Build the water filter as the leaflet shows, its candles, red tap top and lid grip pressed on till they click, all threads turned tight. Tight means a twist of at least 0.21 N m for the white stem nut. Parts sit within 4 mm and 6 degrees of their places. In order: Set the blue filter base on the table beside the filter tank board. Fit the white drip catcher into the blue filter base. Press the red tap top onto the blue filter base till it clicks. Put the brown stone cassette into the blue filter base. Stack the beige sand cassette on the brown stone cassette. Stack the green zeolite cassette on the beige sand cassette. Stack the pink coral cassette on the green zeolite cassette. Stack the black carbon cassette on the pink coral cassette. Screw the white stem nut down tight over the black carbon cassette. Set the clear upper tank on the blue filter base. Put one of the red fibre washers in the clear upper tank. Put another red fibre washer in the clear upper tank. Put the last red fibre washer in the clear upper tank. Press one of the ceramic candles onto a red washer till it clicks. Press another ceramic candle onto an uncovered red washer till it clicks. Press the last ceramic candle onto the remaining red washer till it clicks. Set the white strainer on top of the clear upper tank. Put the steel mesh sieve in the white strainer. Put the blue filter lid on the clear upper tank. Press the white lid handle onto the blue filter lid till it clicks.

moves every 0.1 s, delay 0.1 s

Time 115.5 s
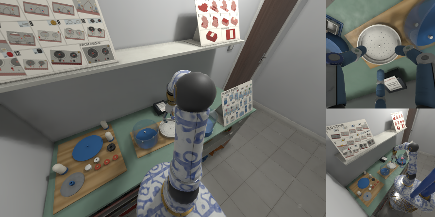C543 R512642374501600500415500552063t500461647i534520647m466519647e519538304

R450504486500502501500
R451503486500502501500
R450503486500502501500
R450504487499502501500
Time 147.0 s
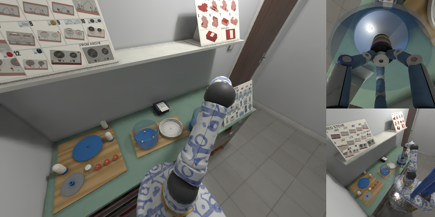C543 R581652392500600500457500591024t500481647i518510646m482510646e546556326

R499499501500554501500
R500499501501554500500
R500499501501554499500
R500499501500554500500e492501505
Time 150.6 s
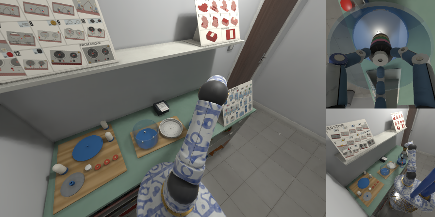C543 R581652393500600500501500600045t500470646i526515647m474515647e544556327

R500500500500446500500e515501492
R500500500500446500500
R500500499499446500500
R500500500499447500500
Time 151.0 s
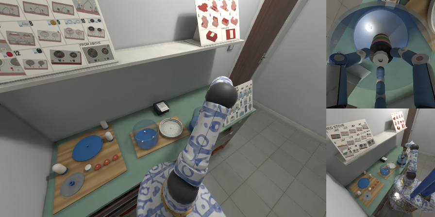C543 R581652393500600500420500559045t500470646i526515647m474515647e551556324

R500500500500446500500
R500500500500446500500
R500500500500447500500t500503500i497499500m503498500
R500500500499446500500t500508500i492496500m508496500
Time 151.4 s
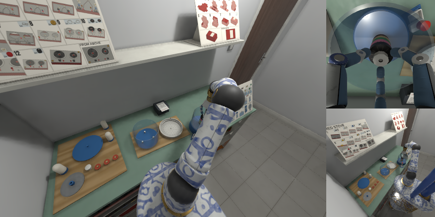C543 R581652393500600500402500481044t500470646i526515647m474515647e556557322

R500500500499450500500t500512500i489494500m511494500
R500500500500469500500t500504500i497498499m503499499
R500501500t500505498i494496497m507496497
Rt500508496i488492494m514493493
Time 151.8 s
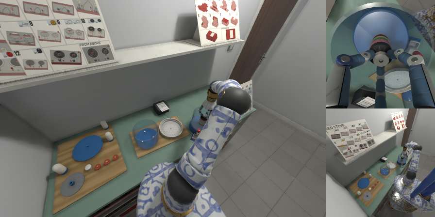C543 R581652393500600500429500430028t500479647i519512647m480511647e559558320

Rt500514493i482489490m520489489
hold
hold
R500499500500523500500t500507497i489493494m512492494
R500499500501546500500t500508496i487492493m514491493
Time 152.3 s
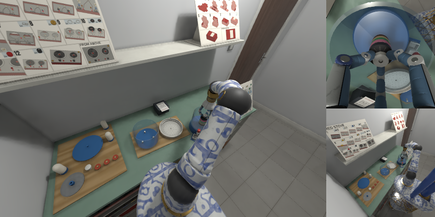C543 R581653393500600500425500433025t500480645i518511645m482511646e558558321

R500499500501553500500t500510496i485491492m515490492
R500499500500554500500t500512495i483490491m517489491
R501499500500554500500i483491491
R501499500501553500500
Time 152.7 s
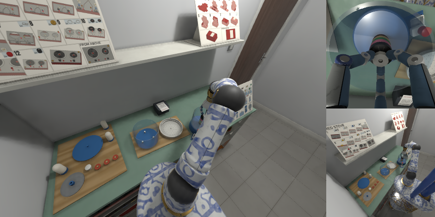C543 R581653393500600500400500499025t500480645i518510645m482510646e554557323

R500499500501554500500
R500499500500555500500
R500499500500553501500
R500499499501553500500
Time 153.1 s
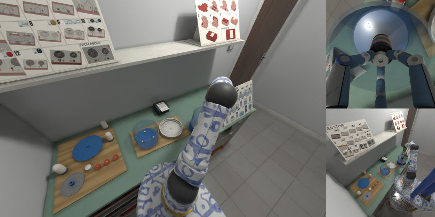C543 R581653393500600500440500580025t500480645i518510645m483510646e548556326

R500499499500554500500
R500499500500555500500
R500499500501554500500
R500499500501554500500
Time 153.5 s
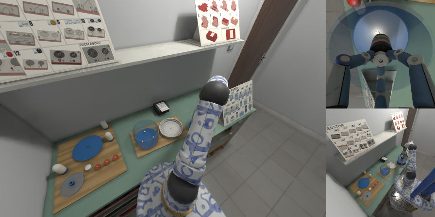C543 R581653393500600500518500598025t500480646i518510645m483510646e543556328

R499499500500554500500
R499499500500554500500i482492491m516488490e492500504
R500499500501554500500
R500499500501554500500
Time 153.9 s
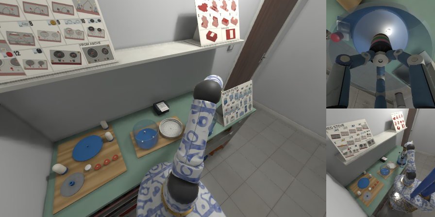C543 R581653392500600500586500552025t500480646i517511645m482510646e539557331

R500498500500553500500
R500498500500554500500
R500499500501554500500
R499499500501554500500i485491491
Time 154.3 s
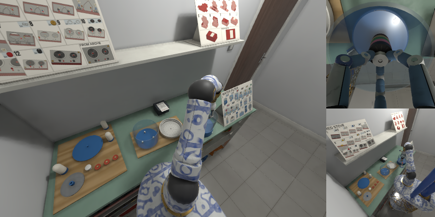C543 R581653392500600500598500482025t500479646i517511645m481509646e535558333

R499498500500554500500
R500498500500554500500
R500498500500554499500
R500498500500553499500t500509496i488492494m514492493
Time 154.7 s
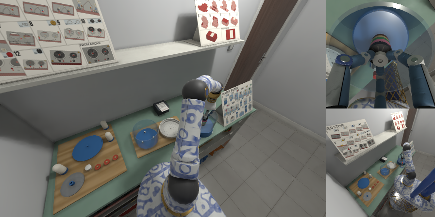C543 R581653392500600500543500410025t500479646i517511645m481509646e529560337

R500498501500554500500t500503499i496497498m505497498
R500498500500546500500t500499500i500501500m499500500
R500499500500508500500i500501500m499500500
R500499500500467500500t500498500i501501500m498500500
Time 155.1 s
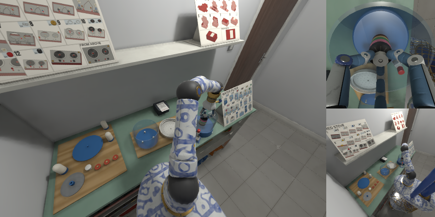C543 R581653392500600500477500403028t500478646i519512646m480511647e526562339

R500499500500449500500t500498500i502501500m498501500
R500500500500446500500t500494500i505501500m495503500
R500500500500445499500t500492500i506502500m494504500
R500500500500445500500t500494500
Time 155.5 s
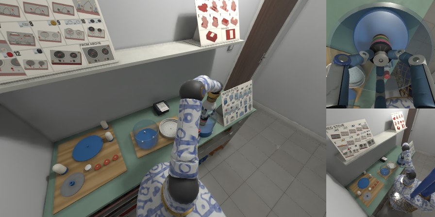C543 R581653393500600500549500413035t500474646i521513646m477512647e530560336

R500500499499446500500i504502500
R501500500500446500500
R500500500500446500500m500501500
R500499500499447500500
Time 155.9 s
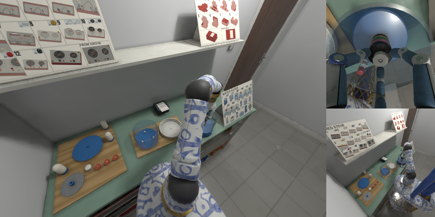C543 R581653393500600500598500479044t500470646i526515646m473515647e535558333

R500499500499446500500t500500501
R500500500500446500500
R500500500500446500500
R500500500500447500500
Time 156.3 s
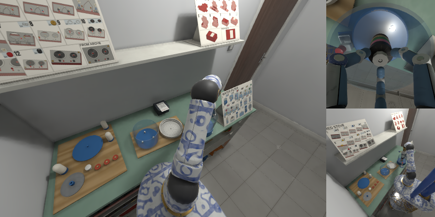C543 R581653393500600500581500558045t500470647i526516646m474515647e540557330

R500500500500446500500
R500499499499446500500
R500499500499446500500
R500500500499446500500
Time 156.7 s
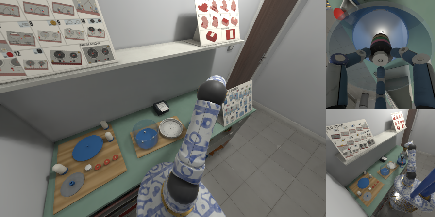C543 R581653393500600500522500598045t500470647i526516646m474515647e543556328

R500500500500446500500
R499500500500446500500
R500500500499446500500
R500500500499446500500
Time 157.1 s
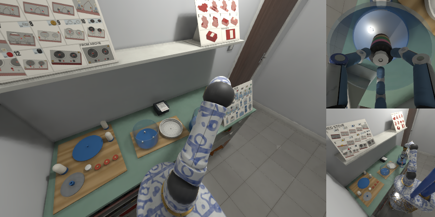C543 R581653393500600500434500575045t500470647i526516646m474515647e550556325

R500500500500446500500
R500500500500446500500e514502492
R500500500499446500500
R500500500499447500500t500504500i499499501m503498500
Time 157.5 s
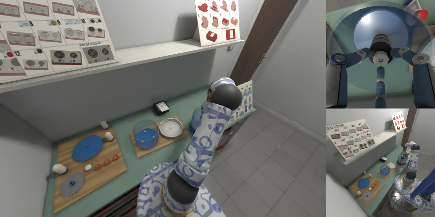C543 R581653393500600500400500501045t500470647i526516646m474515647e555557322

R499500500500447500500t500509500i494496501m507495500
R500500499500450500500t500513500i490494500m511494500
R500500500500469500500t500506500i489494500m509495500
R500501500t500505500i494497500m505497500
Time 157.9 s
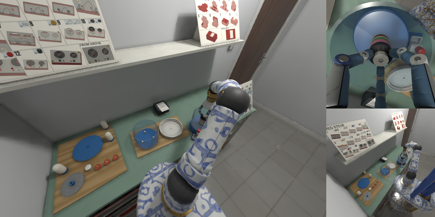C543 R581653393500600500427500432029t500479647i520512647m480511647e559558320

R500501500500499500500t500504498i496498498m504497498
Rt500511495i489493494m511494494
Rt500516493i483489490m518490490
Rt500517492i481488489m521488488
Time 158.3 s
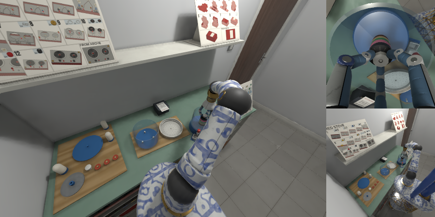C543 R581653393500600500429500429026t500480647i519511647m481511647e559559320

hold
hold
R499500500500523500500
R499500500501546500500
R499499500501554500500i480491490m519487489
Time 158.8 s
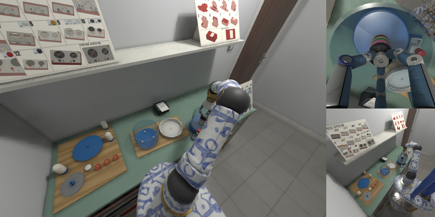C543 R581653393500600500414500448024t500481647i519509647m483511647e558558321

R499499500500555500500
R500499500500554501500
R500499500501554500500
R499499501500555500500
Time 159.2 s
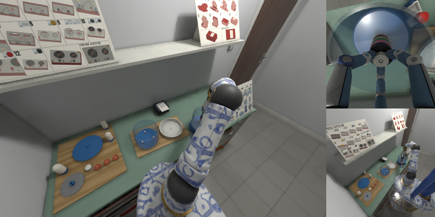C543 R581653392500600500404500528024t500481647i519510647m482511647e553557323

R499499501500555500500
R500499501501554500500
R500499501501554500500
R500499501500553500500
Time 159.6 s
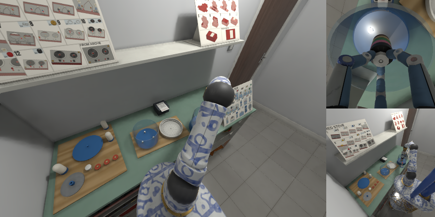C543 R581653392500600500467500595025t500481647i519510647m482511647e547556327

R500499501500554500500
R500499501501555500500i479492489
R501499501501554500500
R501499501501553500500
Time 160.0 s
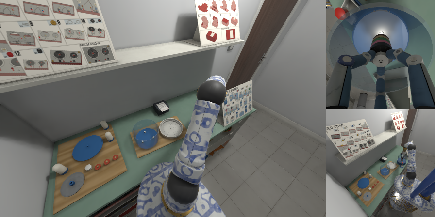C543 R581653392500600500539500592025t500481647i518510646m482510647e543556329

R501499501500554500500
R501499500500555500500e492501505
R501499500501554499500
R501499500501554499500
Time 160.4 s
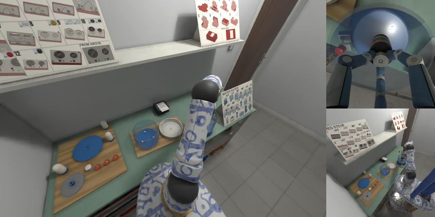C543 R581653393500600500597500523025t500481647i518511646m482510647e537557332

R501499500500554500500
R501499500500554500500
R501499499500554500500
R501499499500555500500
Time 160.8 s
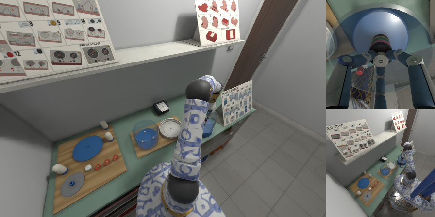C543 R581653393500600500582500443025t500481647i518511646m482510647e533559335

R500499499500554499500
R500499499500554499500
R500499499500554500500t500512495i485493493m515490492
R500498499500554500500t500504499i495497498m505496498
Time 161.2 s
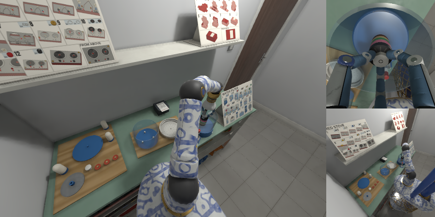C543 R581653393500600500513500401025t500481647i518511646m482510647e527562338

R500498499500546500500t500499500i501500500m499500500
R499499499500508500500t500499500i501501500m499501500
R499499500500467499500t500499499i501501499m499501499
R500500500500448499500t500498499i501501499m498501499
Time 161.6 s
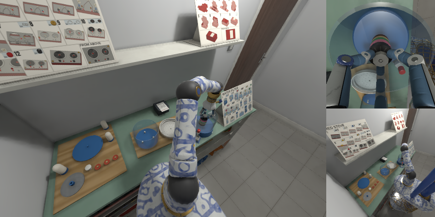C543 R581653393500600500490500401029t500478647i520511647m480511647e526563340

R500500499500445500500t500495499i504503500m495503500
R500500499499445500500t500490499i507504500m493504500
R500499500499446500500t500493500i506503500
R500499501500447500500m497502500
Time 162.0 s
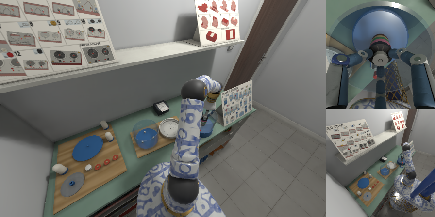C543 R581653393500600499575499434043t500470646i525515646m474515647e531559336

R500500500500447500500
R500500499500446500500
R500500500500446500500
R500499500499446500500
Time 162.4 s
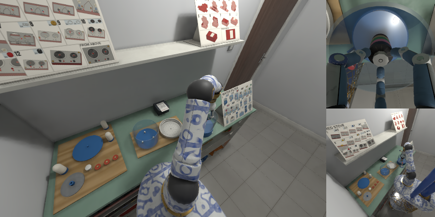C543 R581653392500600500600500500045t500470646i527515646m473515647e535558333

R500499500499446500500
R500500500500447500500
R500500500500446500500
R500500500499446500500
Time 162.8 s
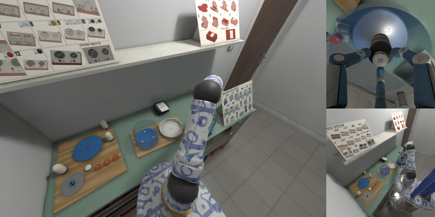C543 R581653393501600500567499574045t500470646i527515646m473515647e540557330

R500500500499446500500
R500500500499446500500
R500499500500447500500
R500499500500446500500
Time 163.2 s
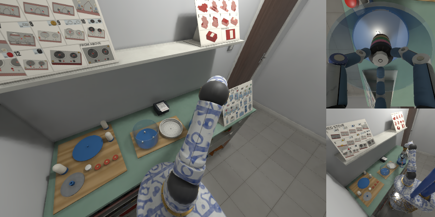C543 R581653393500600500480500598045t500470646i527515646m473515647e546556327

R500500500499446500500
R500500500499446500500
R500500500499446500500e515502492
R500500499500447500500
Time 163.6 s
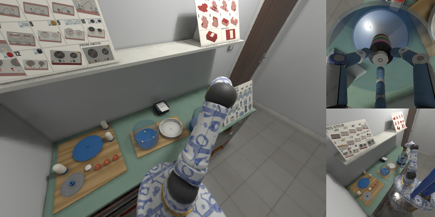C543 R581653393500600500420500559045t500470646i527515646m473515647e549556325

R501500500500446500500
R500500500499446500500
R499500500499447500500t500503500i498499500m503499500
R500500500500446500500t500508500i493496500m508496500
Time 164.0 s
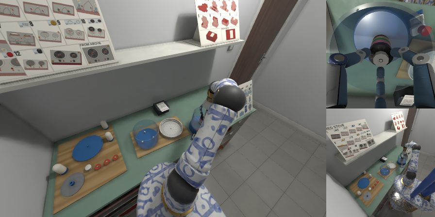C543 R581653393500600499402500481045t500470646i527515646m473515647e555557322

R500500500500449500500t500512500i490494500m511494500
R500501500500469500500t500511500i490494500m510494500
Rt500503499i497498499m504497498
R499501499500499500500t500506497i492496496m509495495
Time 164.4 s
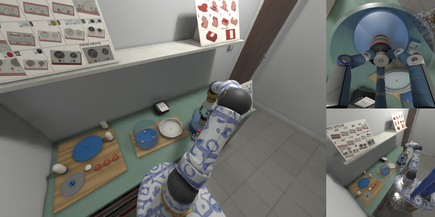C543 R581653393500600500429500429027t500479647i519511647m481511648e560559320

Rt500512493i486492491m516491490
R500500500t500515493i483491491m518490490
hold
R500499500500504500500t500515493i483490490m519490489
R500499500500523500500t500511495i488493494m514493493
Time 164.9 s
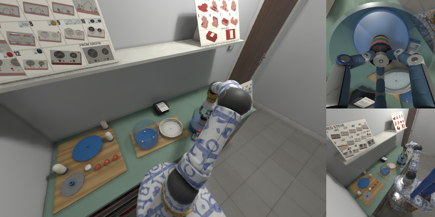C543 R581653393500600500429500429025t500480646i518510645m482510646e560559320

R500499500500543500500i487493494m514492493
R500499500501553500500t500511495i485494493m515490492
R499499500501554500500t500513494i482493491m517488490
R499499500500553500500t500515493i480492490m518487489
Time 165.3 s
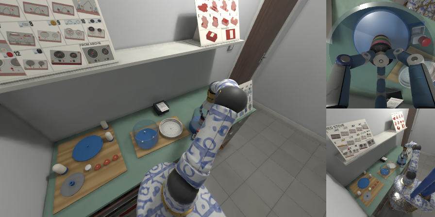C543 R581653393500600500401500487025t500480646i519509645m483511646e555557323

R499499500500554501500t500516492i479492489m519486488
R500499500501554500500
R500499500500553500500
R499499501500554500500
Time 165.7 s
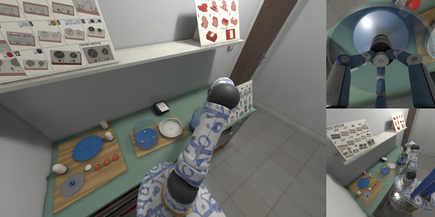C543 R581653392500600500417500556024t500480646i519509645m483511646e551557325

R500499501501554500500
R500499501501554500500
R500499501500553500500
R500499501500554500500
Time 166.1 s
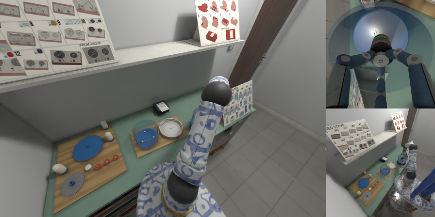C543 R581654392500600500486500599024t500480646i518508645m483511646e546556327

R500499501501554500500
R500498501501554500500i479494489m519485488
R500498501500549500500
R500499500500531500500
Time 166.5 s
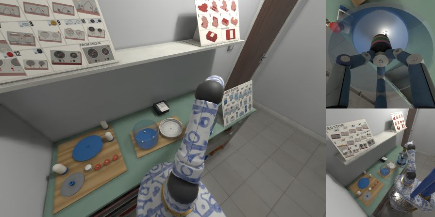C543 R581653393500600500570500571024t500480646i518508645m483511646e540557331

hold
R501498500500502500500i478496489m518484487
hold
hold
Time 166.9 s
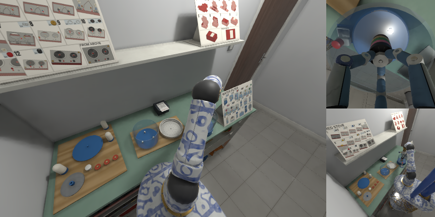C543 R581654392500600499582501557024t500480645i518507645m483511646e539557331

R501498500501517499500
R501498500501534499500i478497489m518483487
R500498500500540500500
R501498500500537500500i477499489m517481487
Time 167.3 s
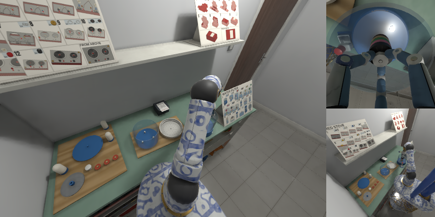C543 R581654393500600500596500528024t500480645i519507645m484512646e537558332

R501498500500523500500
R500498499500509500500i476502489m515479487
hold
hold
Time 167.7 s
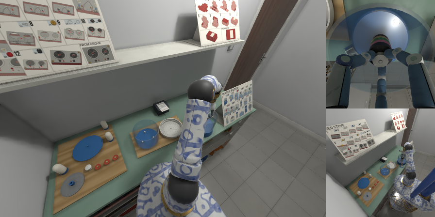C543 R581654393500600500600500500024t500481645i519506645m484513646e535558333

R501498499501518500500i476502490m516478487
R501498499501532500500
R500498499500523500500i475504490m515476487
hold
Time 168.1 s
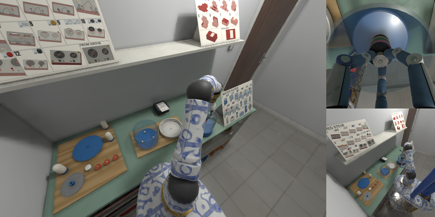C543 R581654393500600500596500473024t500481645i518506645m483513646e534559334

R500499499500503500500
hold
Ri476504489m515476486
Rt500512495i482500493m515484490
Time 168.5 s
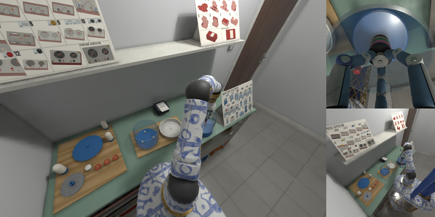C543 R581653393500600500595500469025t500480646i519506645m483513646e534559334

Rt500504498i494500498m504494497
Rt500499500i501500500m499500500
Rt500499500i501501500m499500500
R500499499t500498500i501502500m498500500
Rt500498500i501502500m498501500
Rt500497500i501503500m497501500
hold
Rt500499500
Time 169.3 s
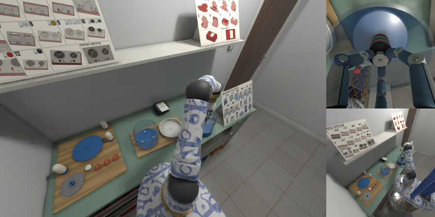C543 R581653393500600500595500469033t500475646i522509646m479515646e534559334

Ri501501500m499500500
Rt500499500i501502500m499500500
Ri501503500m498499500
Rt500498501i501503501
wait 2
R498485499500499500500i500501500
R493471498500498500500t500497500i502502500m498501500
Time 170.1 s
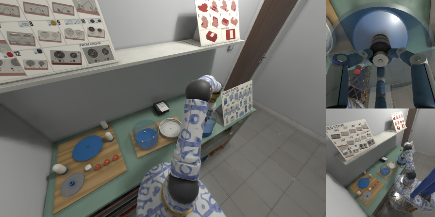C543 R581653392500600500595500469037t500473647i523513647m477514647e533558333

R477470494500494500500
R461477490500490500500
R453485488500488500500t500496500i504502500m496502500
R451493487499487500500t500498500i502501500m498501500
